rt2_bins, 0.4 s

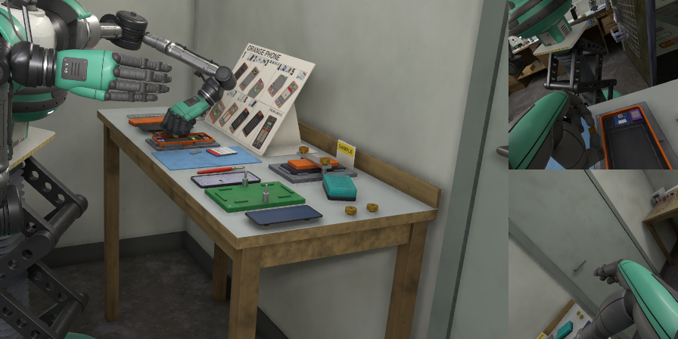R 394 -346 1167, 54 82 -20, 84 -54 9, 96, tips 15 -12 123, 21 106 124, 4 106 125, -13 107 122, -28 104 102. L 330 365 859, -25 11 -96, 73 67 -12, 4, tips 18 -32 107, 18 -59 108, 6 -44 69, -10 -41 61, -22 -40 55. Camera 645 -1410 1354, -4 95 -31, 100 7 7

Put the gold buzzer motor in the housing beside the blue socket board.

0 128 128 128 128 128 128 0 128 128 128 128 128 128 128 128 128 128 128 128 128 128 128 107 133 121 120 139 97 255 128 128 128 128 128 128 128 128 128 128 128 128 128 128 128
